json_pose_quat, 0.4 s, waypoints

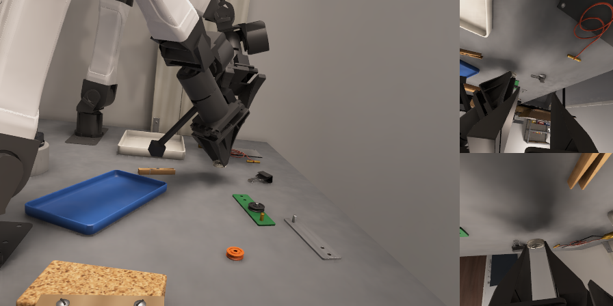R 362 44 799, 56 38 -74, -56 83 0, 27. L 400 165 868, 17 -61 -78, 96 29 -2, 53. Camera 240 -649 993, 19 95 -24, 98 -16 14
{"right": {"position": [0.362, 0.044, 0.799], "rotation": [0.344, -0.274, 0.892, 0.106], "gripper": 0.027}, "left": {"position": [0.400, 0.165, 0.868], "rotation": [0.263, 0.560, 0.758, -0.207], "gripper": 0.053}}

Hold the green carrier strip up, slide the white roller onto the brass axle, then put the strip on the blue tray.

{"right": {"position": [0.352, -0.015, 0.849], "rotation": [0.334, -0.279, 0.895, 0.096], "gripper": 0.022}, "left": {"position": [0.395, 0.136, 0.868], "rotation": [0.262, 0.558, 0.759, -0.206]}}
